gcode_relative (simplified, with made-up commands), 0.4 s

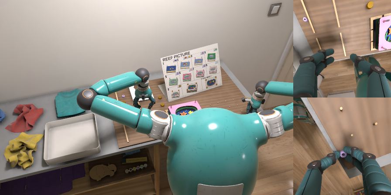R 379 -345 29, 4 1 -100, 99 -13 4, 7, tips 0 -12 146, 12 11 146, -12 13 146. L 306 308 185, 0 0 -100, 0 -100 0, 38, tips 0 28 145, 12 -27 147, -12 -27 147. Base. Camera -611 252 1174, 71 3 -71, 1 -100 -4

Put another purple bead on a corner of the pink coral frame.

T1 G91 G1 X0.0 Y1.3 Z13.4 A0.0 B0.0 C0.0 S0.0
T1 M100 (middle) 0.0 -0.9 0.0
